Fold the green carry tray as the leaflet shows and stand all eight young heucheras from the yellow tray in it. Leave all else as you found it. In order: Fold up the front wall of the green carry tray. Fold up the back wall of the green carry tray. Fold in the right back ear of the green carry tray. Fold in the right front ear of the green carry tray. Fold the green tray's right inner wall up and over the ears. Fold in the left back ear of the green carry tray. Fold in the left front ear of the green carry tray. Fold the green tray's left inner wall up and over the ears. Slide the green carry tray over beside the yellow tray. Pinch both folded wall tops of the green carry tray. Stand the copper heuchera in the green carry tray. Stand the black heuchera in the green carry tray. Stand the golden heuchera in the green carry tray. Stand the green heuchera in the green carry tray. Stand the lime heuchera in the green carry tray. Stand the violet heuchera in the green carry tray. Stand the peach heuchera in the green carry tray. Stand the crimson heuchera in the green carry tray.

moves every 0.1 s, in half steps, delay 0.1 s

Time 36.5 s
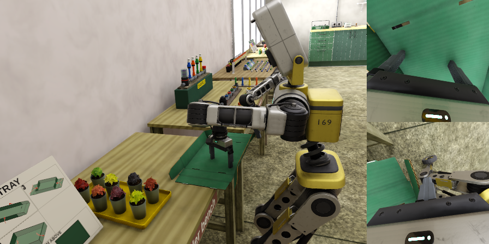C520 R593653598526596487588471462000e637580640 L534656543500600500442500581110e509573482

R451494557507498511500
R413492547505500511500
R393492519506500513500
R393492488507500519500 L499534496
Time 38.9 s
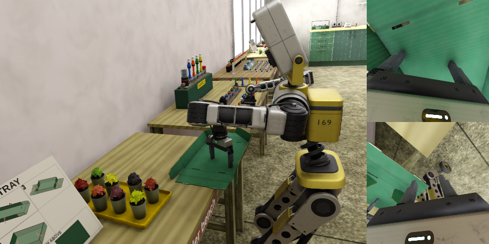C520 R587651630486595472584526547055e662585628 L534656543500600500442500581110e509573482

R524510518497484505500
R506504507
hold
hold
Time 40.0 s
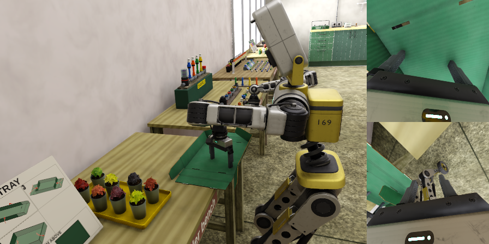C520 R592652633486594469578530554055e666586625 L534656543500600500442500581110e509573482

R496552472
R497560466499502498500
R497554468
R495532472500502500500e495502504
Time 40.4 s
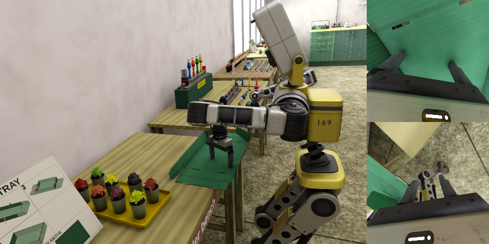C520 R592664626486594469579529554055e664585627 L534656543500600500442500581110e509573482

R491506482e500504500
R491476490e507504494
R494450493e515502488
R490434486e515502488
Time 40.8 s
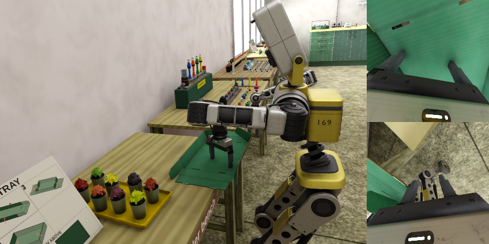C520 R591659623486594469579529553054e666586625 L534656543500600500442500581110e509573482

R486430479e512504491
R483430469e505504495
R476434465500498500500e495502504
R461446471507486502500
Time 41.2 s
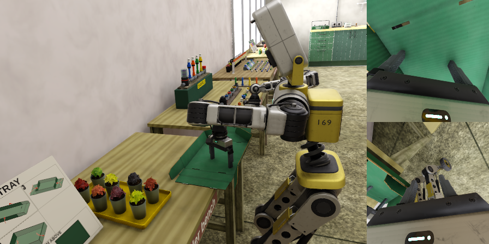C520 R588644617486594470579529554054e667586624 L534656543500600500442500581110e509572482

R445458482513472503500
R436468486517468502500 L499534496
R430474488517468502500
R429478484517468502500
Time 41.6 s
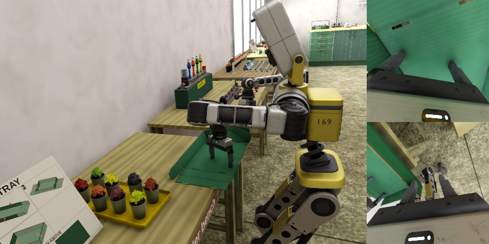C520 R578637613490597478566523571054e657584632 L534656543500600500441500581110e509572482

R430482480515468502500
R440492471509468504500
R454500463503470503505
R467508461501482504500
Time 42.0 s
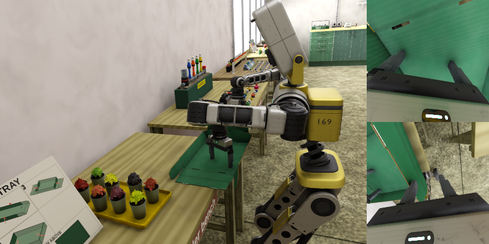C520 R564634606493599485544517588059e634577641 L534656543500600500441500581110e509572482

R476516465501494502505
R482524474
R488532480
R493540491
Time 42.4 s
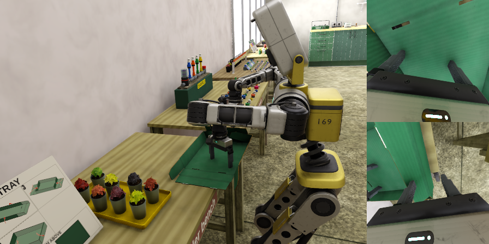C520 R560636600493599485540517590064e628576642 L534656543500600500441500581110e509572482

R498544501
R499546502505502496500
R498540501509502493500
R499512502
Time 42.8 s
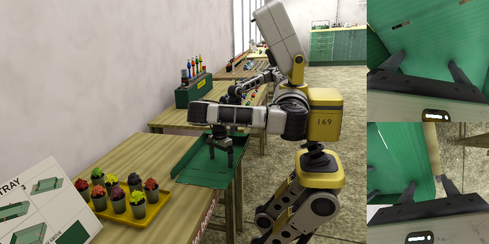C520 R559644598492599485541517590064e625577642 L534656543500600500441500581110e509572482

R499488502503500497500
R499486502
R499500502
R498518501501502498500
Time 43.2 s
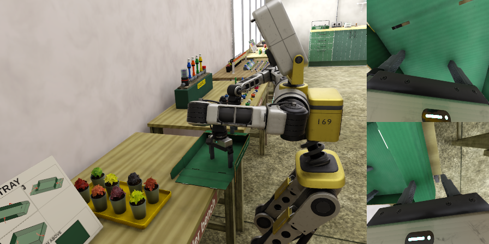C520 R559642598494599487540514590064e624577642 L534656543500600500441500581110e509572482

R498532499503502497488
R495538495507500496500
R495538495509500495500
R497526497
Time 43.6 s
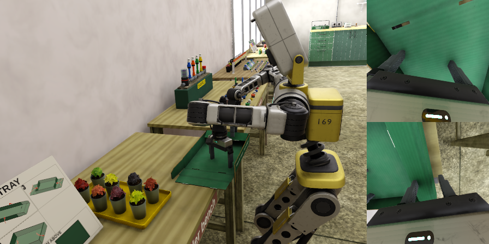C520 R559647597495599491541510591052e620578642 L534656543500600500441500581110e509572482

hold
hold
hold
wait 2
R498524501507502494486
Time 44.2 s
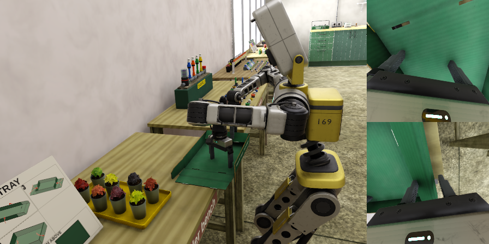C520 R558648596495600492541509591052e618578642 L534656543500600500441500581110e509572482

R498536499511502493480
R501536502511500493500
R501532504509500495490e473502499
R502524508505500496486e488500501
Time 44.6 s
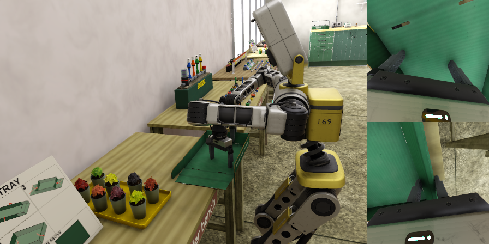C520 R558653597499600499541501591025e612579642 L534656543500600500441500581110e509572482

R502518506499500498490e502504499
R504518507499500498490e504506501
R505518509501500498490e502506499
R504518507501500498490e498504501
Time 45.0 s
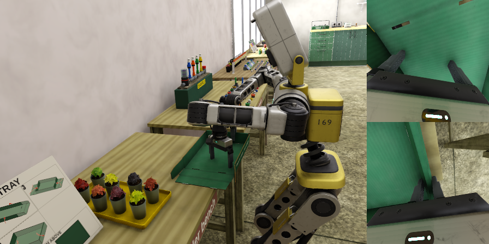C520 R559653597498600499541502591020e612578642 L534656543500600500441500581110e509573482

R502518508503500495490
R502518506505500495491
R502518506505500495491
L499530496
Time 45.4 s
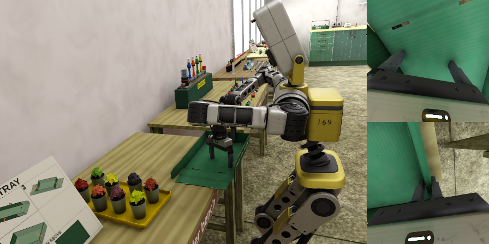C520 R559653597498600498541502591017e613578642 L534656543500600500441500581110e509573482

L499506496
L499478496498500499460
L499446498499500498460
L496424501500502500460
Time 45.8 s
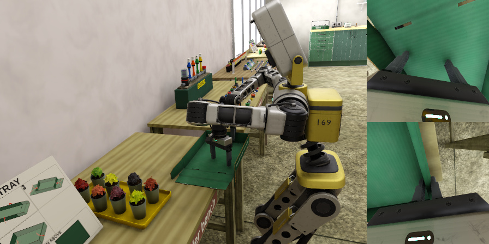C520 R558653597498600498541503591016e614578642 L534653543501600499441501581077e509572481

L471428500500504500460
L443440497500508500460
L418466496500512500470e498486469
L401490496500516500500e497500474
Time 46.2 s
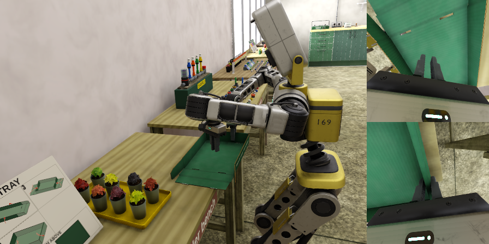C520 R558653598498600498541503591015e613578642 L525638542501600500445501584000e509564476

L393502496500516500500
L393504496500516500500
L395502496500516500500
L395502496501516502500
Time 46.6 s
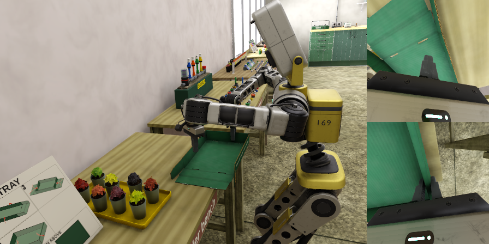C520 R558653598498600498541503591015e614579642 L499637541501600500457501590000e508568471

L393504496501516502500e500514515
L397508495501516502500
L416528496501514502500
L437552499501510502500
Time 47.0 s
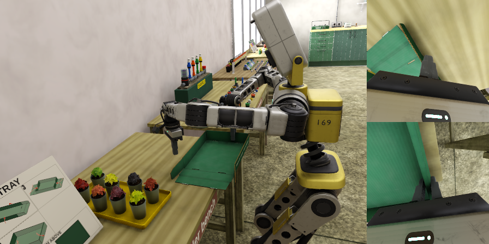C520 R558653598498600498541502591015e614578642 L479638540501600500466500594000e508571474

L465570501499506502500
L489572497
L502546477
L504512453e490492449
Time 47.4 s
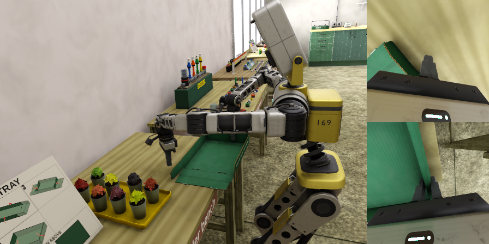C520 R558653598498600498541502591015e614578642 L474652538500600500470500595000e508580479

L505496445e492482440
L514496444e495482437
L543494447e499478428
L577492456e503478427
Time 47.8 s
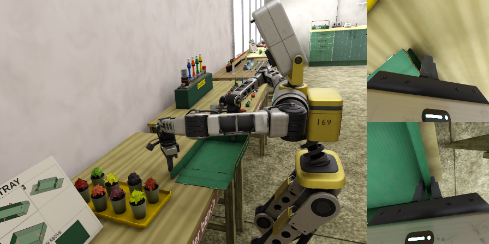C520 R558653598498600498541502591015e613578642 L479652525499600500470500595000e507576462

L594492480499500498500e504476455
L600492508
L594494539
L577496562
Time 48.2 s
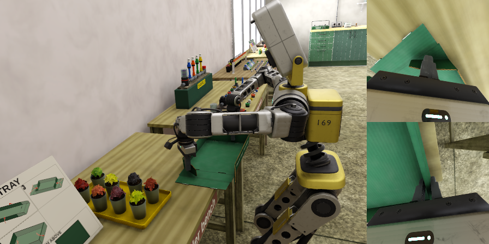C520 R558653598498600498541502591015e613578642 L497650524499600500469500595000e507572456

L553500581
L531504589
L505506588e508510583
L488506578e512508573
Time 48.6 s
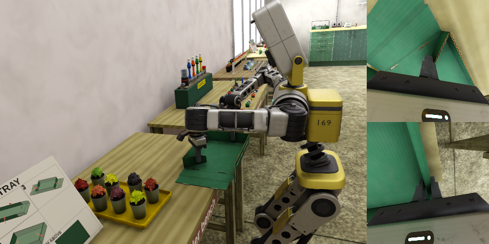C520 R558653598498600498541502591015e613578642 L507650541500600500470500595000e507573471

L484504554
L484504531
L489502513
hold
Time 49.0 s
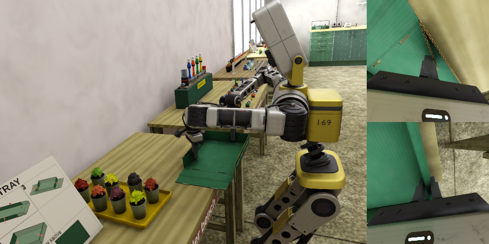C520 R558653598498600499541502591015e613578642 L504650552500600500470500595000e510575483

hold
hold
L499502502
hold
L509500487500502500500
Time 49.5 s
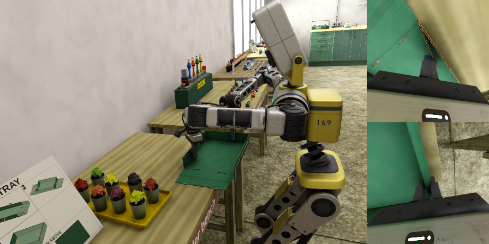C520 R558653598498600499541502591014e613578642 L504650552500600500470500595000e510575483

L525496462500506500500
L534492441500508500500
L537490432500510500500
L532488427499512496500
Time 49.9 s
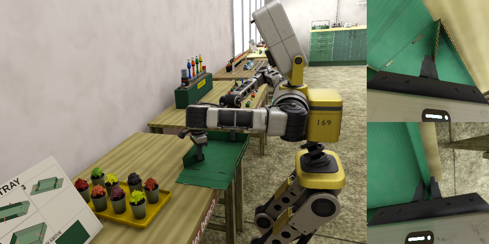C520 R558653598498600499541502591014e613578642 L511649540500600500475500597000e508572472

L518482422498516494500e498480426
L518478421496520493500e502478425
L530478419495520491500e507484426
L551482428495520489500e508490438
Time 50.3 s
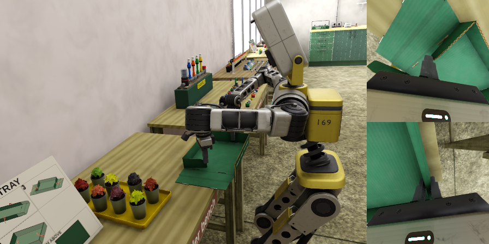C520 R558653598498600499541502591014e613578642 L516644525503600499487501599000e508569459

L574486444496520487500e508494461
L587488455496518487500e506496476
L590490459496516487500e505496480
L591490461496516487500
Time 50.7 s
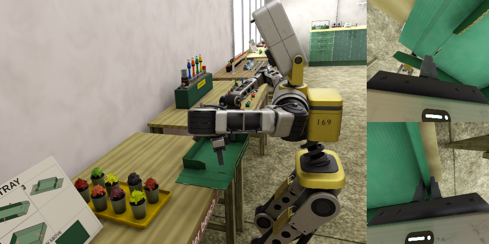C520 R558653598498600499541502591014e613578642 L533641512512599496502504600000e509567448

L593490460494516487500
L583504463496516487500
L564528470497512488500
L541552483498508492500
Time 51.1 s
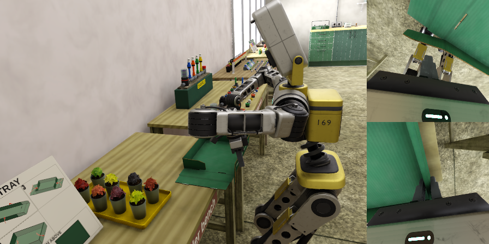C520 R558653598498600499541502591014e613578642 L553642503521597491515506599000e509570447

L517568493
L492556492e498524499
L468522480e508498469
L455500471e516492444
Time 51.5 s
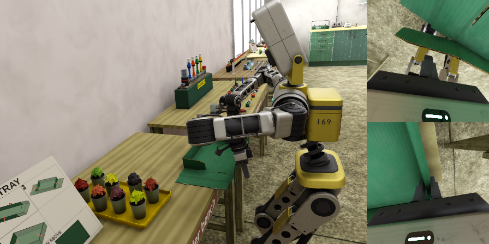C520 R558653598498600499541502591014e613578642 L554653501522597490517506598000e508575448

L451496466e520492436
L438494484501500502500
L417492516502500506500
L413490547503500512500
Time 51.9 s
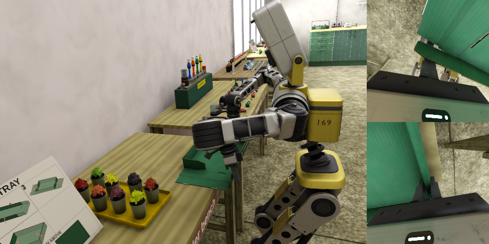C520 R558653598498600499541502591014e613578642 L541652496521597491517506598000e512573436

L428490572507500517500
L452492590510500520500
L480496599510500520500e483488588
L511498599507500519500
